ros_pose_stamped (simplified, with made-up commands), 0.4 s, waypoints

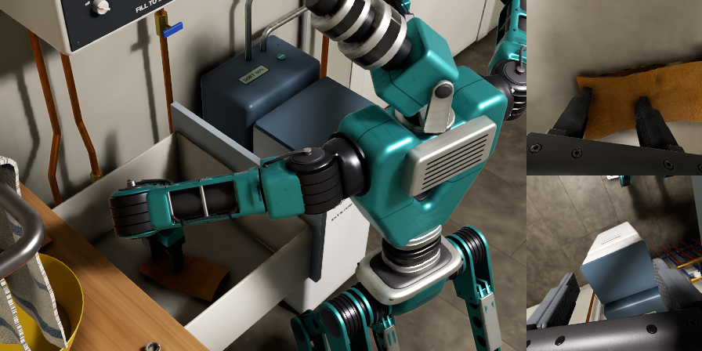R 380 -195 1018, 0 0 -100, 0 100 0, 94. L 382 365 653, -7 -2 -100, -96 -26 7, 56. Camera -669 788 2041, 59 -38 -71, -54 -84 0
right_pose: {position: {x: 0.3798, y: -0.1950, z: 1.0182}, orientation: {x: 0.000, y: 1.000, z: 0.000, w: 0.000}}
right_gripper: {position: 0.0940}
left_pose: {position: {x: 0.3816, y: 0.3652, z: 0.6534}, orientation: {x: 0.793, y: -0.609, z: -0.022, w: 0.030}}
left_gripper: {position: 0.0556}

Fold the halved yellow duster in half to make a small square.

right_pose: {position: {x: 0.3801, y: -0.1948, z: 1.0181}, orientation: {x: 0.000, y: 1.000, z: 0.000, w: 0.000}}
left_pose: {position: {x: 0.3788, y: 0.3650, z: 0.6554}, orientation: {x: 0.792, y: -0.609, z: -0.023, w: 0.030}}
left_gripper: {position: 0.0555}
